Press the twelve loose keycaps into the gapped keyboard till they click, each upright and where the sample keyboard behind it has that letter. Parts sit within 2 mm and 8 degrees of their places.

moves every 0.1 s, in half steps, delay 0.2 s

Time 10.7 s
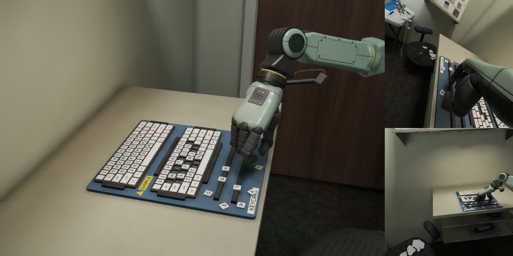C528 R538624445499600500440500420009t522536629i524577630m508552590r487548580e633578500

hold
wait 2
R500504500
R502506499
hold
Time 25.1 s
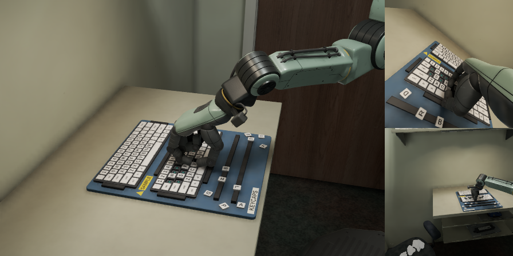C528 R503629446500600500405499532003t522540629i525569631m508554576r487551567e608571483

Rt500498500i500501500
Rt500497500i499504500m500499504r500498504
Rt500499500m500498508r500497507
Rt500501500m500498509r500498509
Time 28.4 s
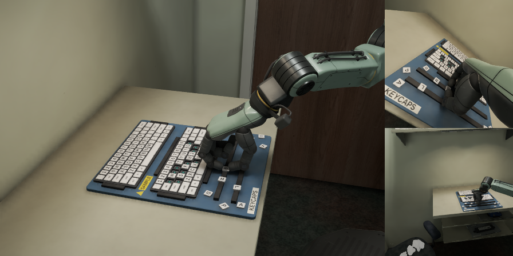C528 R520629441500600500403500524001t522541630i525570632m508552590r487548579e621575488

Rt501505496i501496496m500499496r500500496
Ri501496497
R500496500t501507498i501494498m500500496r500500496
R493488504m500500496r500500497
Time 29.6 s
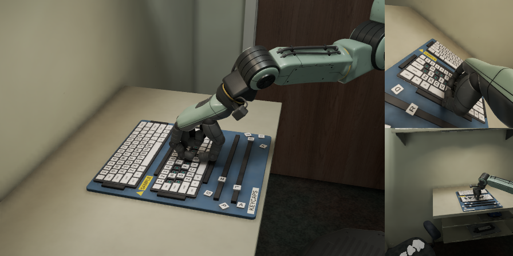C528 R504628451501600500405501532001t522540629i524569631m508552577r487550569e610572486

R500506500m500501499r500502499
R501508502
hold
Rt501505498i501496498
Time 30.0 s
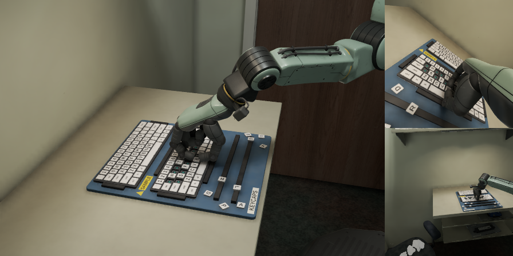C528 R504629451500600500405500532002t522540629i524569631m508553576r487551568e610572486

Rt500502499i500498499r500499500
R500504500t500499500i500501500
hold
Rt500498500i500501500
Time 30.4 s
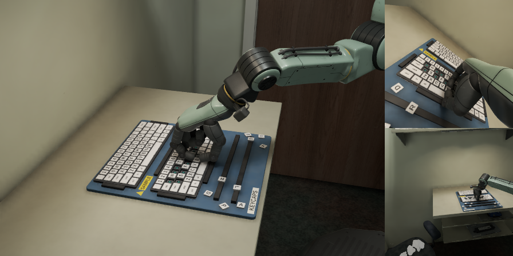C528 R504629451500600500405500532002t522540629i524569631m508554576r487551567e610572486

Rt500498500i500502500
Rt500497500i500503500
Rt500499500
Rt500501500i499503500m500499506r500498505
Rt500501500
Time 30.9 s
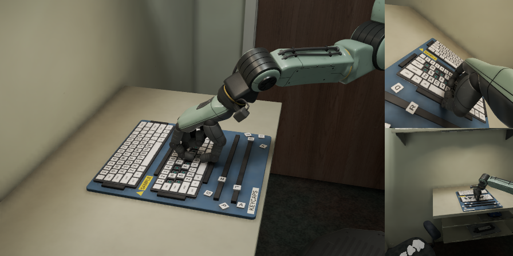C528 R504629451500600500405500532006t522537629i524572631m508554576r487551567e610572486

hold
hold
hold
R500496500
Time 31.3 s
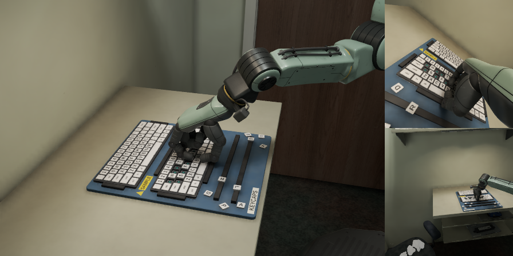C528 R504629451500600500405500532006t522538629i524574631m508553582r487549572e610572486

R503490503t500498500i500502500
R516482511t500497500i500503500m500500504r500500504
R535480524500498500500t500498500m500500506r500499505
R561488545500496500500m500500506r500499506
R584498561500494500500
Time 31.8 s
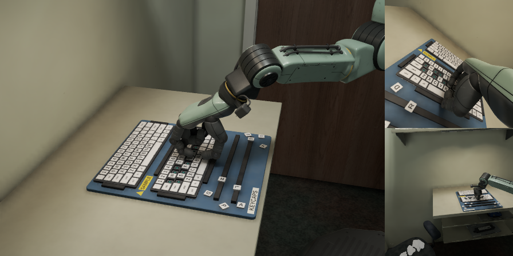C528 R506627452500600500405500532008t522537629i524576631m508553583r487549573e612573487

R592502566500494500500m500500502
R591502564500494500500r500500501
R583504559500494500500
R572504552
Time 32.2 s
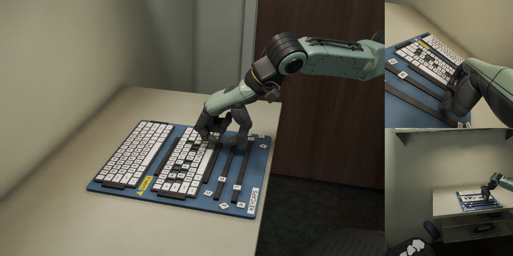C528 R522625464500600500404500528010t522536629i524577631m508553589r487548579e630578497

R550504536501498497500
R528504520501498497500
R511504509
hold
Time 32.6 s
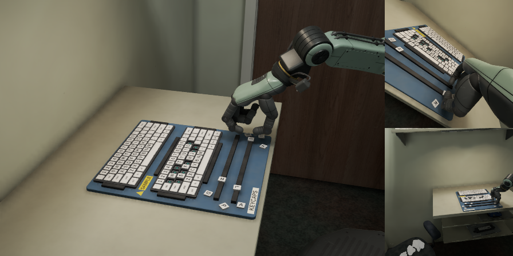C528 R538624475499600499403500525010t522536629i524577631m508552589r487548579e647579505

hold
R500512494
R499522490500498500500
R497522492
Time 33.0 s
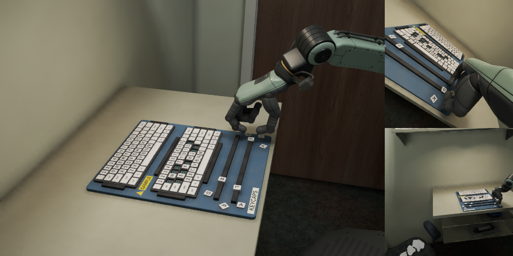C528 R539625476500600500403500524010t522536629i524577631m508552589r487548579e648579505

R499516496t500501500i500498500
R500510500t500505500i500494500
hold
Ri501494500
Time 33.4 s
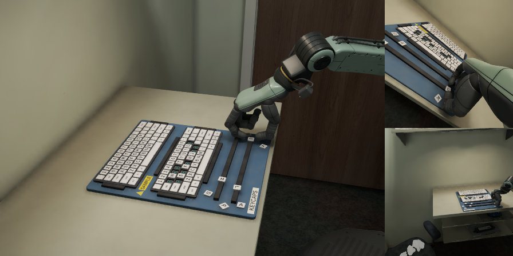C528 R539628474500600500403500524010t522536629i524577631m508552589r487548579e648579505

Ri501494499
Ri501494499
Rt500498499i500499499
Rt500502498i500498498m500500499r500500499
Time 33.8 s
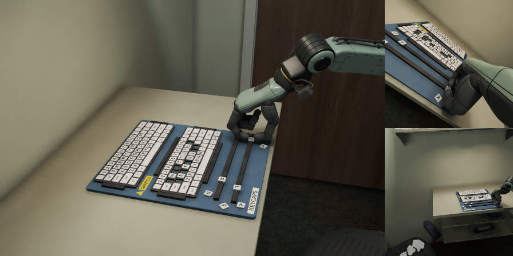C528 R539629474500600500403500524002t522540629i524569631m508552589r487548579e648579505

R500504500t501505497i501496498m500500496r500500496
R500502500t501506497i501496498
R500496500t501507497i501494498m500500496r500500496
R497488499500498500500m500500496r500500497
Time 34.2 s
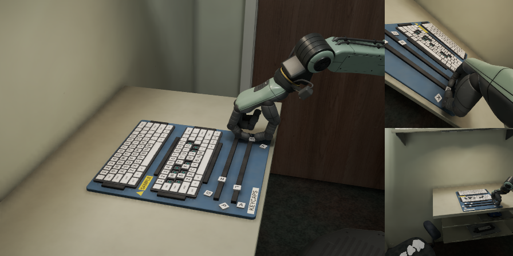C528 R539629474500600500403500524002t522539629i525569631m508553587r487548577e648579505

R484484491500486500500m500500496r500500497
R470482480500470500500m500500496r500501497
R457490472500454500500m500500496r500501497
R449500467500444500500
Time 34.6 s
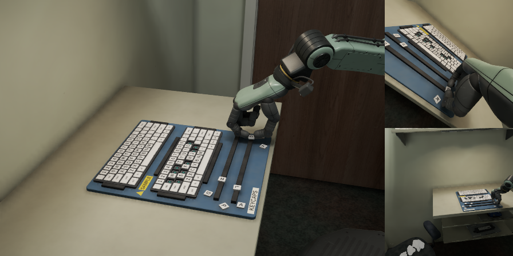C528 R538626473500600500402500519002t522540629i524569631m508553582r487548573e647579505

R444502466500442500500m500500497r500501497
R444502466498442501500
R444500464498442501500m500501498r500501498
R444500464498440501500
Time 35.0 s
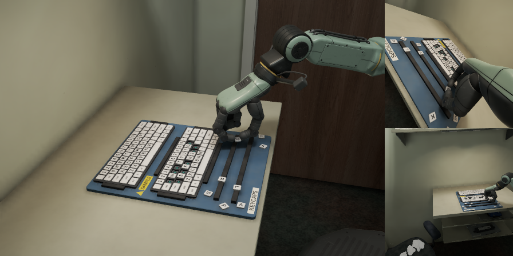C528 R526625465501600501403501474002t522540629i524569631m508553578r487550569e633579501

R441502463498438501500m500501499r500502499
R439504461498436501500
R439502463498438501500
R447504467498444501500
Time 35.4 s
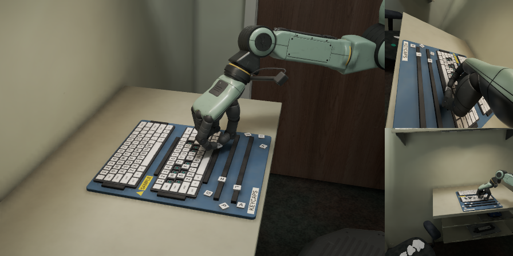C528 R515625458500600501421500438003t522540629i524569631m508554576r487551568e619576498

R454508469500450500500
R462510475500458500500
R473514482498468501500
R484516491498482501500
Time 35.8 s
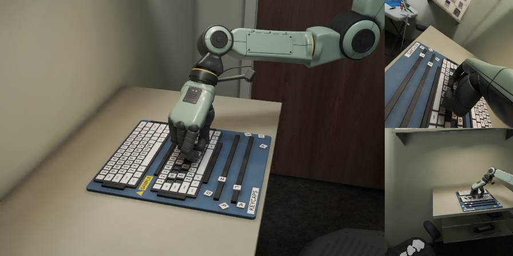C528 R502626451500600501455500411003t522540629i524569631m508554576r487552568e596567495

hold
hold
R500502500500500500500
R500502500
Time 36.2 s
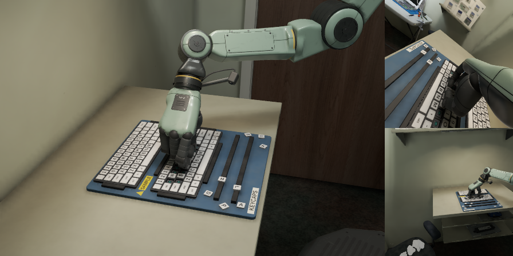C528 R498628448500600500470500405003t522540629i524569631m508554576r487552568e587562493

hold
R500504500500502500500
R501506502500506500500
R501508504500506500500
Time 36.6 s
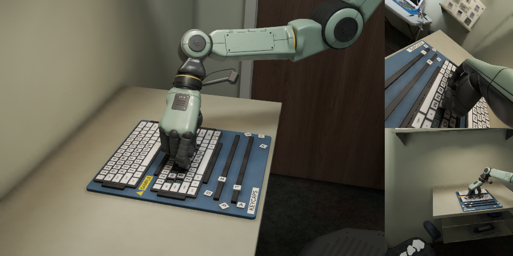C528 R498628448500600500470500405003t522540629i524569631m508554576r487552568e587562493

hold
Rt501503499i501497498
Rt500501500i500500501
R500502500t500499500i500501500
